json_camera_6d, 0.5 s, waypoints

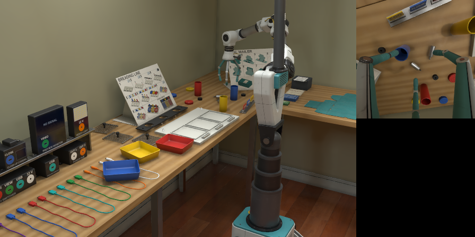R 330 -247 2927, 1 94 34, -96 10 -26, 110, tips 0 -61 200, 53 31 200, -53 31 200. Base. Camera 1794, 0 -93 -35
{"arm": {"position": [0.330, -0.247, 2.927], "rotation": [0.274, 0.329, -0.904, -0.962, 0.101, -0.255], "gripper": 0.110, "thumb": [0.000, -0.061, 0.200], "index": [0.053, 0.031, 0.200], "middle": [-0.053, 0.031, 0.200]}, "base": [0.000, 0.000, 0.000]}

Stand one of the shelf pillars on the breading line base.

{"arm": {"position": [0.291, -0.222, 2.995], "rotation": [0.068, 0.358, -0.931, -0.998, 0.025, -0.063], "gripper": 0.068, "thumb": [0.000, -0.038, 0.200], "index": [0.034, 0.019, 0.200], "middle": [-0.034, 0.020, 0.200]}, "base": [0.000, 0.000, 0.000]}
